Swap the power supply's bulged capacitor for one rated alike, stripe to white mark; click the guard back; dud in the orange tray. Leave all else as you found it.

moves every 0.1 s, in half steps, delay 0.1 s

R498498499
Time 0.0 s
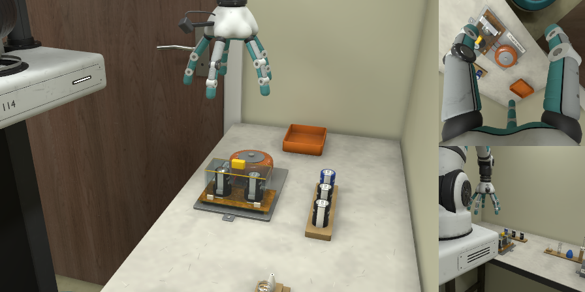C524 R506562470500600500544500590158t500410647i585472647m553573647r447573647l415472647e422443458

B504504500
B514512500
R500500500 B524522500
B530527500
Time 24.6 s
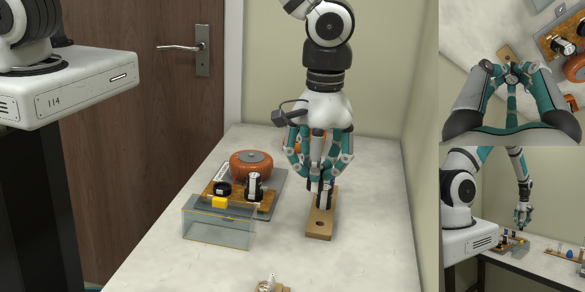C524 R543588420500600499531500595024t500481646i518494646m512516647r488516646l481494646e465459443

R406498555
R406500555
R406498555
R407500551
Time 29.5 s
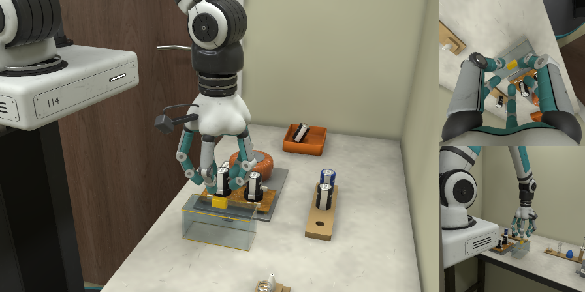C524 R500587413500600500531500595048t500468646i530490647m519526646r481526646l470491647e442446441

hold
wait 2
R499514504t500502500i497501500m499498500r501499500l503500500
R500528506t500504500i495502500m497496500r502497500l505501500
R501536504i495502500
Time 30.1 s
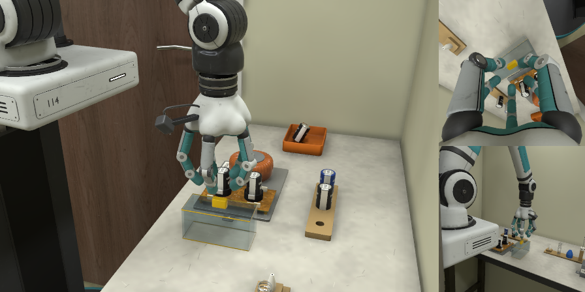C524 R500588413500600500531500595048t500468646i530490647m519526646r481525646l470491647e443446441

R499538502t500504501i495502500m497496500r502497501l505502500
R499534502500500500500t500504501i494502500m497496500r503497501l505502500
R497528501t500505500i494502500m497496500r503497500l505502500
R496516499t500506500i494502500m497496500r504495500l505502500
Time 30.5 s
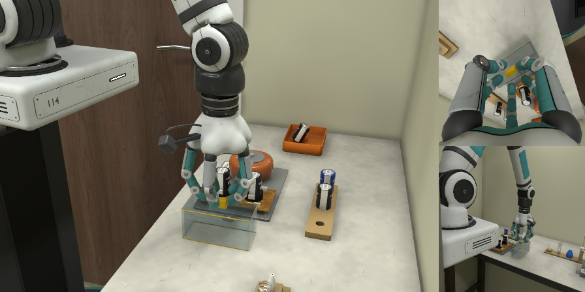C524 R501597414500600500531500595038t500473647i524492647m515521647r483522647l476492647e449450439

R496506499t500506500i494502500m497496500r503495500l505502500
R498500499t500505500i494502500m497496500r503496500l505502500
Rt500506500i494502500m497496500r503495500l501500500
Rt500506500i498500499m497496500r504495500l501500499
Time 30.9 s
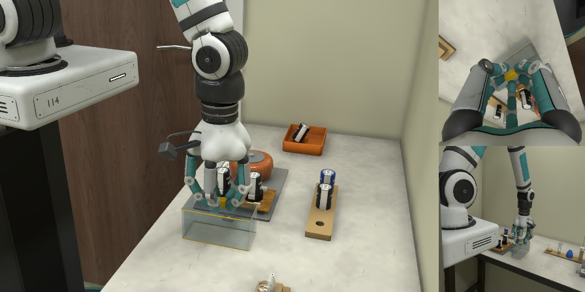C524 R501599414500600500531500595026t500480647i519494648m512517647r487517647l480494648e451451438

Rt500506500m497495500r504495500
Rt500506500m497495500r504495500
Rt500505499m497495499r504495499
Rt500502499i496501499m499498499r501498499l503501499
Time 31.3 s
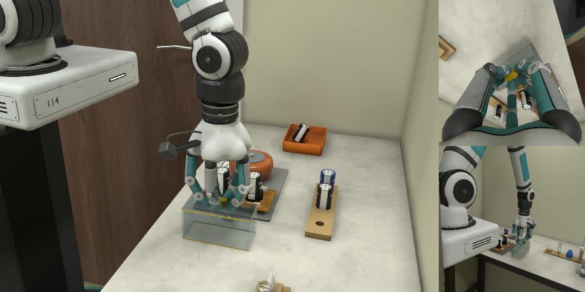C524 R501599414500600500531500595015t500486647i519494648m509513647r491513647l479494647e451451438

Rt500507495i489503494m495493494r505492494l511503495
Rt500512493i482506490m491487490r509487490l517505491
Rt500515491i478507487m488484488r511483487l521506488
R497496501m490485488r510484488
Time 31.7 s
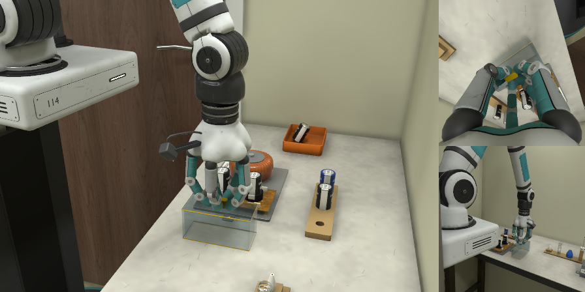C524 R501599414500600500531500595010t500488646i517495647m507511646r493511646l481494647e451451438

R497478501i480506488m490485489
R498456499i480505488m491485489
R498432499
R499416504
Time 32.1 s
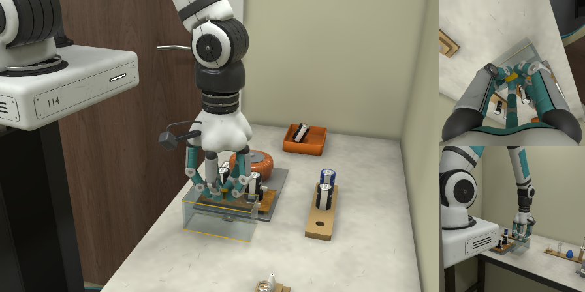C524 R501593414500600500531500595009t500488646i517495646m507510646r493510646l481494646e448449439

R505416523
R512430544
R521458568
R526482587
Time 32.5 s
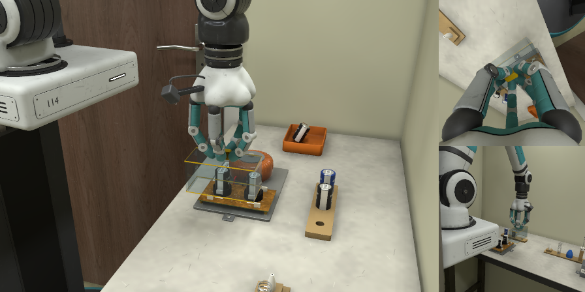C524 R503577421500600500531500595009t500488646i517495646m507510646r493510646l481494646e436442447

R527496594
R525500589m492485490
R518512565
R510522539
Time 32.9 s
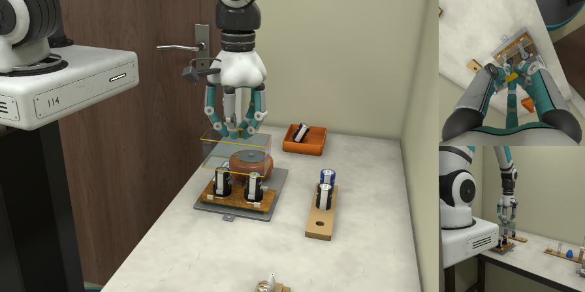C524 R509576440500600499531501595009t500488646i517495647m507510646r493510646l481495646e437442453

R503516516
hold
hold
hold
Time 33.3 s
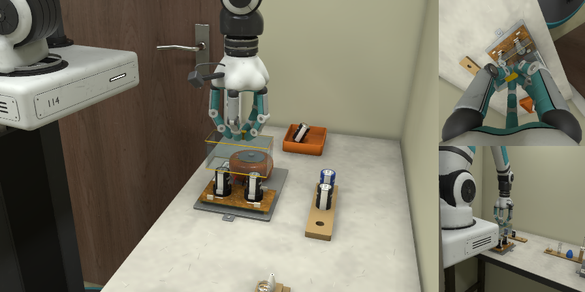C524 R510579443500600500531500595009t500488646i517495647m507510646r493510646l481495646e440443454

hold
R495520496i479504488m493484490r508484489l521505488
R493542496
R495552496498502499500
R498550499
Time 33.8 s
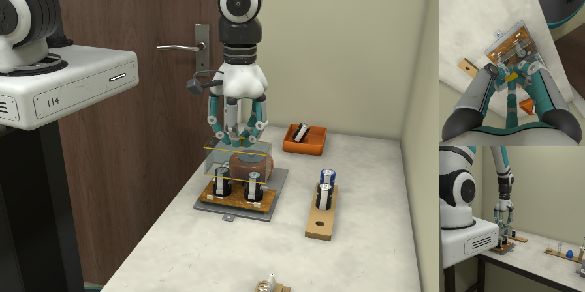C524 R509584443500600500531500595009t500488646i517495647m507510646r493510646l481494646e443444453

R498542499500500500500
R496532499
R496522499
R496518499
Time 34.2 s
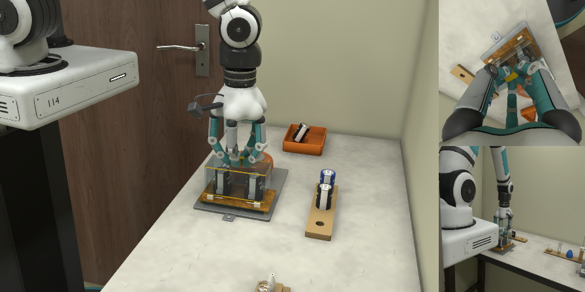C524 R510594443500600500531500595009t500488646i517495647m507510646r493510646l481494646e451448452

R496518499
R498524499i480506488m489485488r511484488l520506489
hold
hold
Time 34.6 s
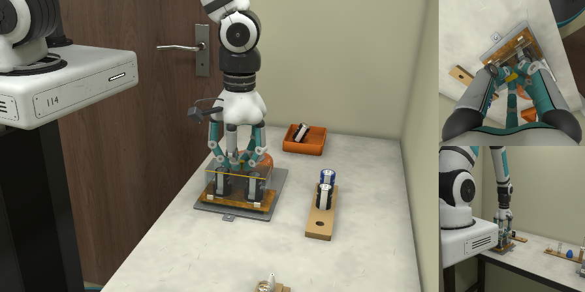C524 R510595443500600499531501595009t500488646i517495646m507510646r493511646l481495646e452449452

hold
R496518499t500507496i490503495m495492495r506492495l510503495
R496512499t500501500i499500500m500499500r500499500l501500500
R496506499t500499500i501500500m500501500r500501500l499500500
R496500499t500499500m500501500r499501500
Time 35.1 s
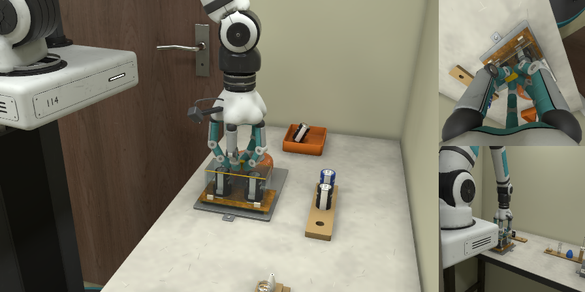C524 R510595443500600499531501595010t500488646i517495646m507511646r493511646l481495646e452449452

Rt500499500i501500500l499500500
R496500499t500499500m501501500r499501500
Rt500494500i505498500m503504500r496504500l495498500
Rt500488500i509496500m507508500r493509500l491496500
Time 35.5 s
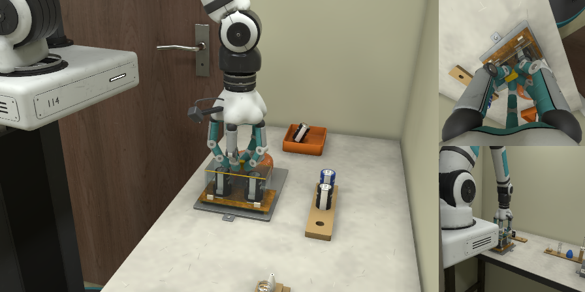C524 R510595443500600499531501595014t500486646i519495646m508513646r492513646l479495647e452449452

Rt500482499i514494500m509511500r489513500l486494500
Rt500480499i517493500m509511501l483493500
Rt500483499i518494499m507509501r493509501l482493499
R496490499t500498501i511496500m503503501r498502501l490496500
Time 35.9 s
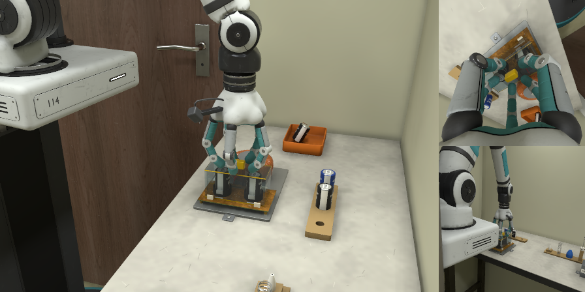C524 R510595443500600500531500595045t500466645i533489646m516523646r483524646l466489646e452449452

R496470499t500502501i504499500m504505500r498503500l497499500
R498448499t500501501i500500501m504505500r497504500l500500501
R498432499t500494500i502500501m506508500r495507500l498500501
R498424499t500490500i505499500m506509500r493509500l494499500
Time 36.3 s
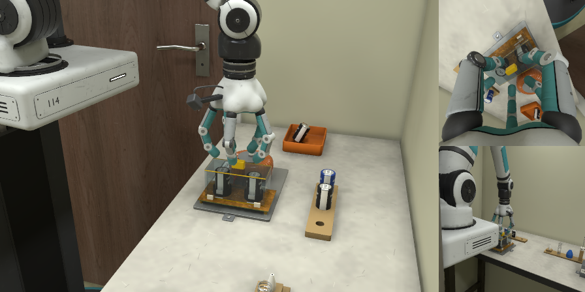C524 R509587443500600499531500595054t500465646i540486646m520528646r480528646l459486646e447446452

R498422499t500489500i508498500m507509500r493509500l491498500
R498426499t500489500i510497500m507509500r493510500l489497500
R498440499t500491500i509497500m506508500r494508500l491497500
R496458499t500494500i506498500r496506500l495498500
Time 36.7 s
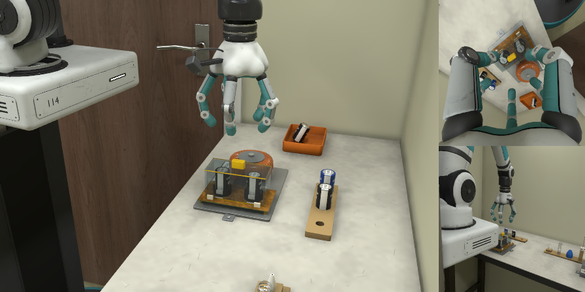C524 R510571443500600499531500595080t500451646i549484646m528538647r472539647l449484647e435441454

R498480499i502499500l499499500
R498494499i499500500l501500500
Rl502501500
Rl503501500
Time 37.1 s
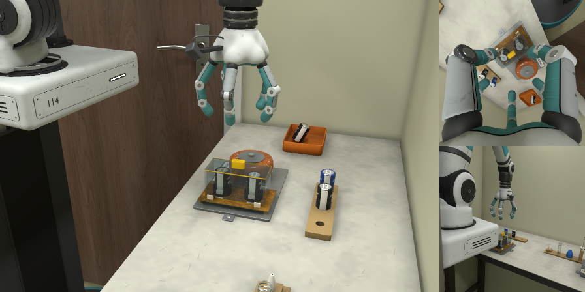C524 R510568443500600499531501595089t500447646i552483646m531542646r469543647l447483646e432440455

hold
hold
hold
hold
